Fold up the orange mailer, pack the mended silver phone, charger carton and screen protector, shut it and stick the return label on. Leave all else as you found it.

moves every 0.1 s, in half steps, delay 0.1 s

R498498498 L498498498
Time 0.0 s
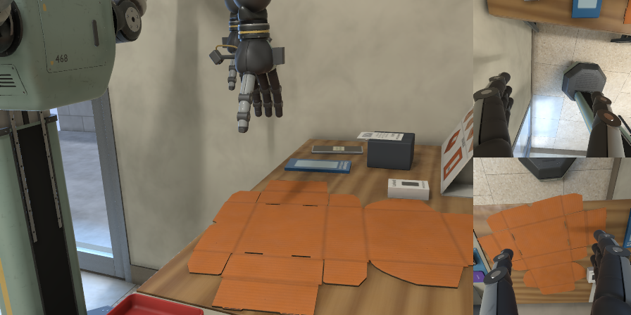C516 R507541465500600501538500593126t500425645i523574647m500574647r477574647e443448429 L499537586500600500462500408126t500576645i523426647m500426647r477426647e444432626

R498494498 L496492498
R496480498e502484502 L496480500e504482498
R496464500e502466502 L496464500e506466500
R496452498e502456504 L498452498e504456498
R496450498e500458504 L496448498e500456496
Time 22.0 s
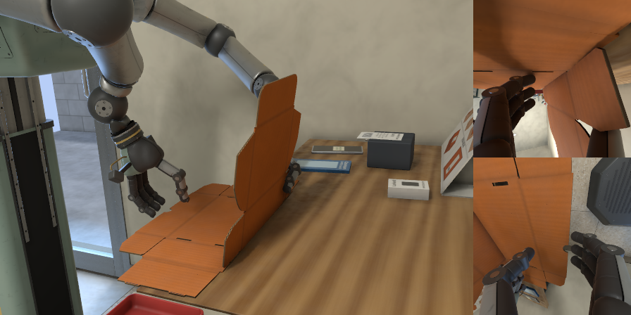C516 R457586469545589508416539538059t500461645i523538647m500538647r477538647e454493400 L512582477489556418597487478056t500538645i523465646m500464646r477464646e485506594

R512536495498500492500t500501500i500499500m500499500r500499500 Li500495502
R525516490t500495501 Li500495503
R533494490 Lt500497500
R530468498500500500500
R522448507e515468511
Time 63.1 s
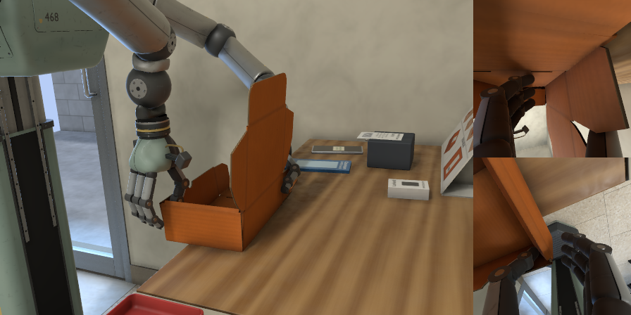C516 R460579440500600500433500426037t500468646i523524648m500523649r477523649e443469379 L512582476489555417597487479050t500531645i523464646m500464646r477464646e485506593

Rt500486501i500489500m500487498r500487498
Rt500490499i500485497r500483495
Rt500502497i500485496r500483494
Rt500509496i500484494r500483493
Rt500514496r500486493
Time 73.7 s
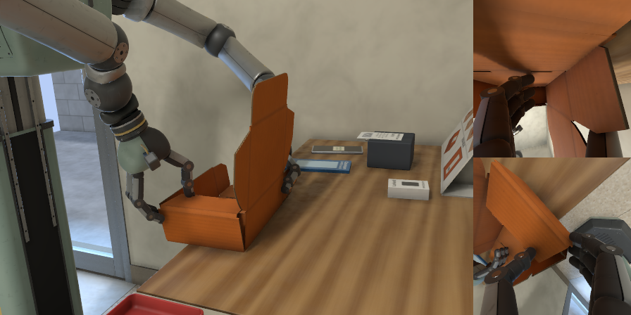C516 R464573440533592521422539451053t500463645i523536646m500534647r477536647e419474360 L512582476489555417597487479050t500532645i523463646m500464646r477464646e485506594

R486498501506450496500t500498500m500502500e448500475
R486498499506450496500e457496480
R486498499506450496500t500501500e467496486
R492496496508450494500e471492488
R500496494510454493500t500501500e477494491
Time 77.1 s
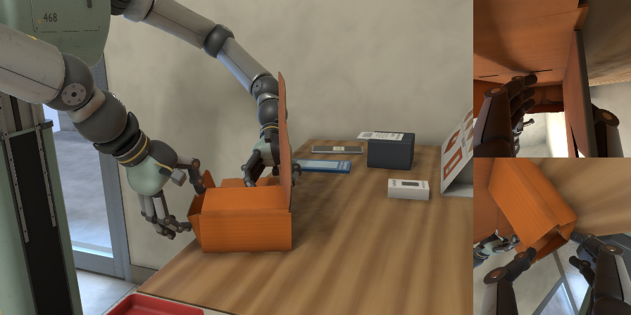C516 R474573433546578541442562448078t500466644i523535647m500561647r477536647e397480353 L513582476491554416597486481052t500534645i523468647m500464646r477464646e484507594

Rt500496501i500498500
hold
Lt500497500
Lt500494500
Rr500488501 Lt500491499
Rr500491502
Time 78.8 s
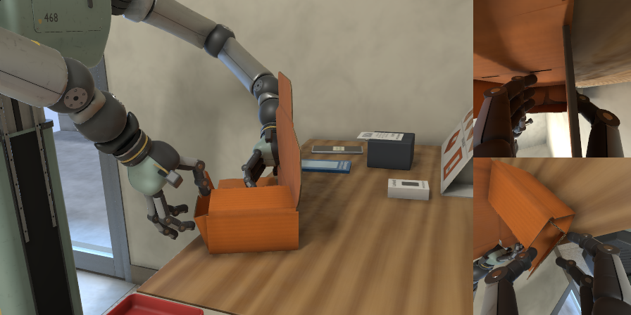C516 R475573433549578538438562452077t500466644i523533647m500561647r477512647e398481353 L513582476491554417597486480053t500535645i523468646m500464646r477464646e485506594

R500496496500516500500i500503500m500475500r500524500
R498492492500530500500t500495501
R498490492502534498500t500494501r500520500
R500490494502536498500r500510499
R506492498500536498500t500493501
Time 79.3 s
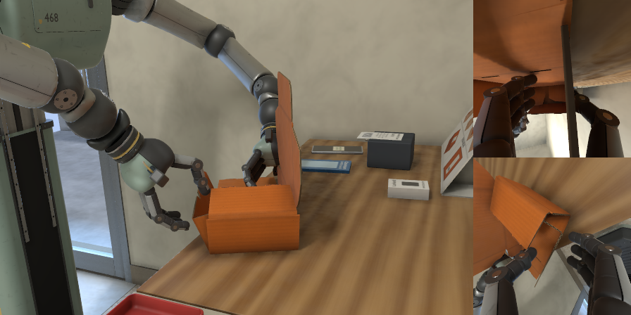C516 R474572431557577527430563467054t500465645i523535647m500537647r477534647e395482352 L513582476491554417597486480053t500535645i523467646m500464646r477464646e485506594

R512494499500534498500t500493501
R516496501500534500500t500492501r500501500 Lt500500501
R522498501500536500500
R526500502500536500500t500491501e565508520
R528502504500534502500t500490501 Lt500496500
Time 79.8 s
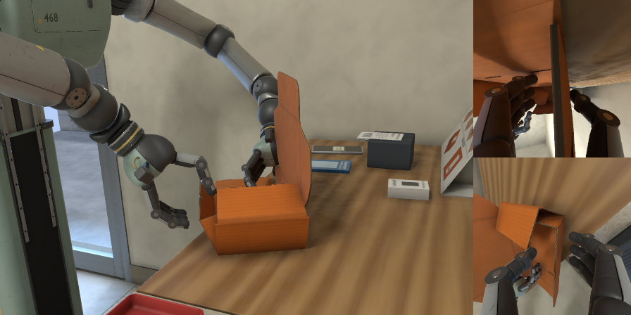C516 R478571430563577508423564490053t500465645i523535647m500536647r477536646e404486355 L513582476491554416597486481057t500538646i523469647m500464646r477464646e484507594

R535504508498532502500 Lt500491499
R537504508498530502500t500489501 Lt500487498
R524502507500518500500t500494500
Rt500502500
Rt500505500
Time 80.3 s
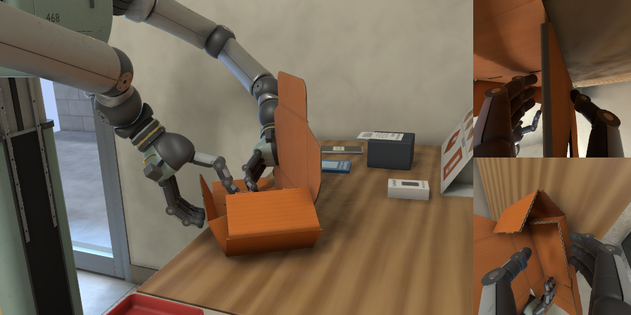C516 R484572432563578496422563505062t500457645i523535647m500536647r477536647e418488362 L513582476491554416597486481056t500538645i523468647m500464646r477464646e484507594

R498498500t500505500
hold
R500500504500502502500t500499500i500504500m500503500r500503500
R495498514500508506500t500495500i500507500m500506500r500506500e546498529
R490496527501516512500t500491500i500510500m500509500r500510500e583504553
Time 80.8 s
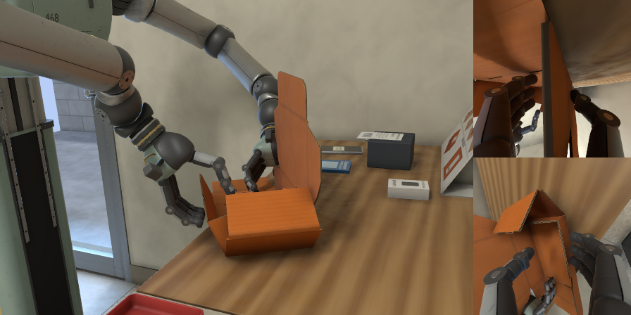C516 R483572433561579495421561507061t500460645i523538647m500538647r477538647e422488364 L513582476491554416597486481056t500538645i523468647m500464646r477464646e484507594

R490492535501520514500t500489500i500511500m500511500r500511500e603500576
R490494539501522512500t500488500i500512500m500512500r500512500e607488588
R492498543501524512500t500487500i500512500m500512500r500512500e606470596
R493502545501524512500t500487500i500512500m500512500r500512500e598452600
R495502544501522510500t500490499i500509499e582446601
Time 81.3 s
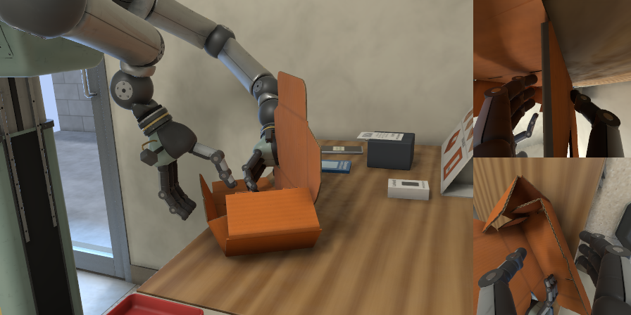C516 R481571444550585486418552524093t500444646i523555647m500555647r477555647e448483387 L513582476491554416597486481056t500538645i523468647m500464646r477464646e484507594

R497502544500520508500t500494499i500505499e566450592
R500502542500520508500e551458583
R504502536500518506500e536468572
R512500529500514504500e525468559
R515500525500510502500e521468549
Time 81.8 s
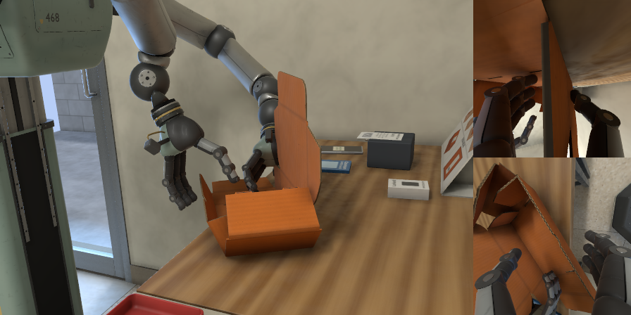C516 R482572455543588479420547538103t500439645i523560646m500560647r477559647e461472409 L513582476491554416597486481056t500538645i523468647m500464646r477464646e484507594

R517500515e512474529
R518500505e503480514
R518500501e500482504
R518500501e500484506
R522498501e500478508 Le502506496
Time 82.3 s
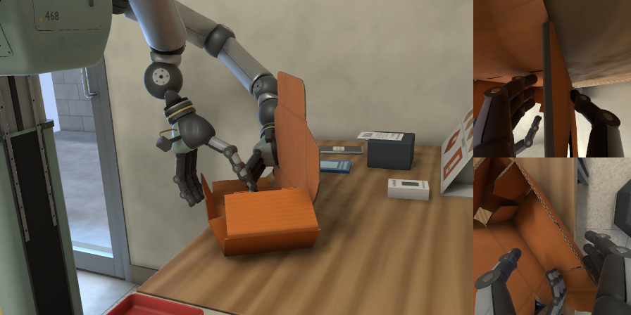C516 R487572457542588478421547539103t500439645i523560646m500560647r477562646e462466414 L513582476491554416597486481055t500537645i523468647m500464646r477464646e484505593

R518502501e500486508
R510498501e498488502
Rr500497500
hold
Rr500495501
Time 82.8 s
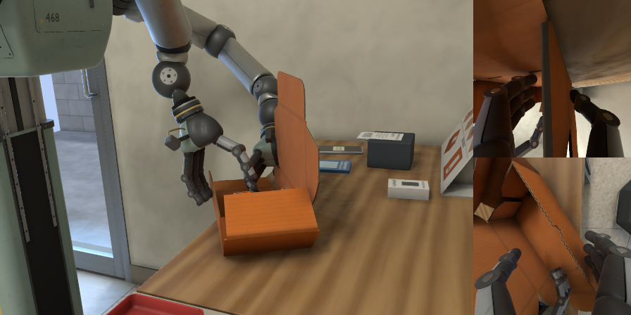C516 R489572457542588478421547539103t500439645i523560646m500560647r477563646e463463415 L513582476491554416597486481055t500537645i523468646m500464646r477464646e485506594

R500498494r500495501
R502496472498496494500r500494501
R503494448495488488500
R502492434495484484500
R502492430495486484500r500494501
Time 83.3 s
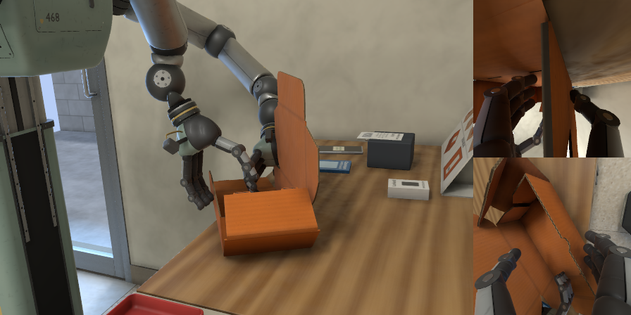C516 R490571448549584479422554532103t500438645i523560646m500560647r477561646e460462407 L513582476491554416597486481055t500537645i523468646m500464646r477464646e485506594

R502494432493488484500
R504494434495488484500r500495501e461514416
R504494436497492488500e442534393
R504496432498496492500e426540392
R504502436502506504500r500496501e435526418
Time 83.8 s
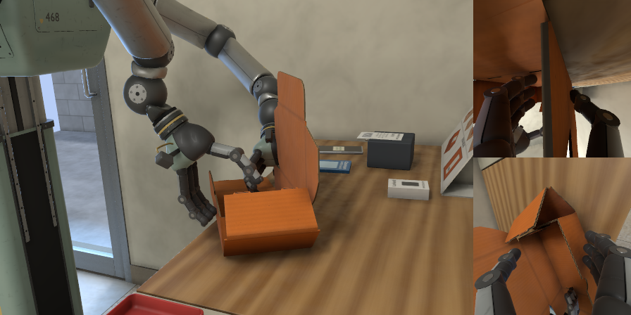C516 R492569430560577481426563523104t500438645i523560646m500560647r477559646e447466384 L513582476491554416597486481055t500537645i523468646m500464646r477464646e485506594

R507506444507514518500e455506447
R509510455512518525500r500498501e474490471
R510512463512520527500r500499501e485490489
R508512471514518529500
R505514478516516529500r500498501
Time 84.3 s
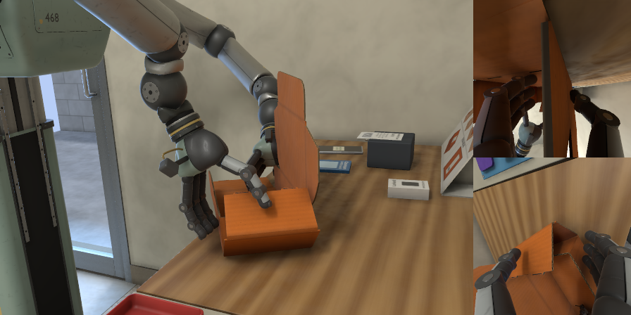C516 R494573418538590481419543540104t500438645i523560646m500560647r477560647e440466375 L513582476491554416597486481055t500537645i523468646m500464646r477464646e485507594

R505516484516514529500
R505518488516512531500
R506518492518510531500r500498500
R504516492518510529500
R502510496511506517500r500498500
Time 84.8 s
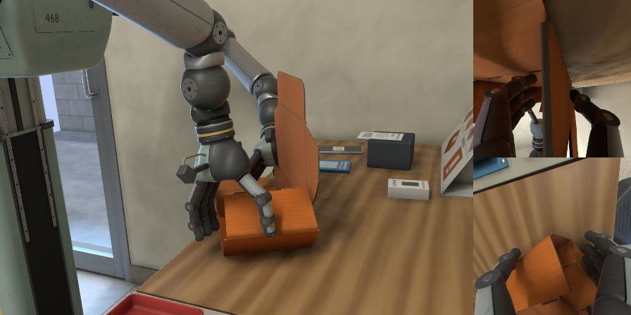C516 R494578415509599493416511553104t500438645i523560646m500560647r477560647e441468376 L513582476491554416597486481055t500537645i523468646m500464646r477464646e485506594

hold
R500500500
Rr500498500
R500500502
R499506512504502506500
R498510526507502512500
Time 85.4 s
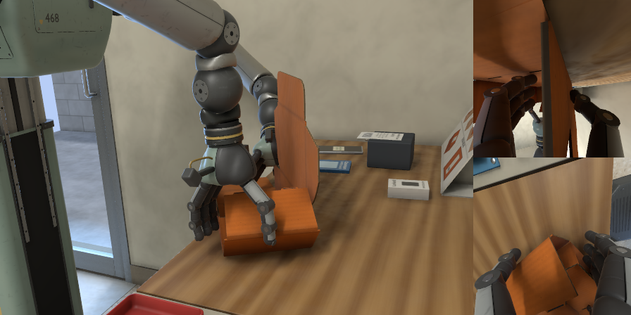C516 R494579416505600496416507554104t500438645i523560646m500560647r477560647e442469377 L513582476491554416597486481055t500537645i523468646m500464646r477464646e485506594

R496504536502500504500
R494494540496500492500
R492490543493500488500
R494490540491498488500e519494519
R496490534491498486500r500499500e515492519
